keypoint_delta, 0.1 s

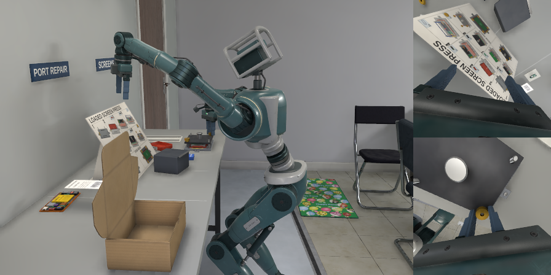R 18 446 1982, 0 100 0, -58 -1 82, 28. L -341 172 1508, -11 99 6, 42 10 -90, 110. Base. Camera 504, 0 23 97, 100 1 0

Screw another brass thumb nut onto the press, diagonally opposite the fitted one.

R500500500500500513501500487 L500500500 B500500500
